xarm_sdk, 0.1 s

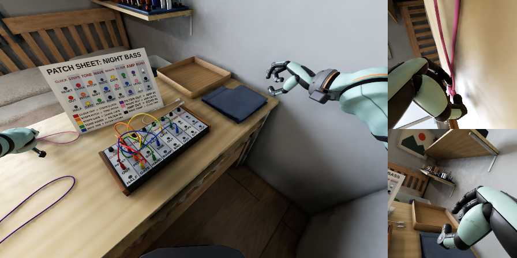R 545 -239 1098, 44 52 -73, 83 6 55, 13, tips 14 22 91, 14 57 91, 5 37 62. L 584 711 805, -7 76 -64, -100 -9 0, 12, tips 15 -22 90, 14 -57 92, 5 -37 62. Base. Head -3 38. Camera 172 -4 1320, 67 -4 -74, -5 -100 1
right.set_servo_cartesian([545.0, -238.6, 1097.5, 143.1, -24.2, 110.9])
right.set_gripper_position(134)
right.move_thumb(14.2, 21.7, 90.7)
right.move_index(14.2, 57.3, 91.3)
right.move_middle(5.2, 36.8, 62.2)
left.set_servo_cartesian([583.6, 710.7, 804.8, -179.8, 50.1, -84.7])
left.set_gripper_position(128)
left.move_thumb(14.6, -22.3, 90.2)
left.move_index(14.2, -57.3, 92.1)
left.move_middle(5.1, -36.7, 61.9)
base.move(0.0, 0.0, 0.0)
head.move(-2.7, 37.5)

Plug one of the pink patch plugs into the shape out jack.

right.set_servo_cartesian([545.2, -238.4, 1097.4, 143.1, -24.3, 110.9])
right.set_gripper_position(136)
right.move_thumb(13.9, 21.5, 90.0)
right.move_index(13.9, 57.1, 91.2)
right.move_middle(5.2, 36.9, 62.4)
left.set_servo_cartesian([577.3, 711.4, 803.9, -180.0, 49.6, -83.8])
left.set_gripper_position(129)
left.move_thumb(15.2, -22.0, 90.7)
left.move_index(14.2, -56.3, 91.1)
left.move_middle(5.1, -36.5, 61.7)
head.move(-2.6, 37.5)
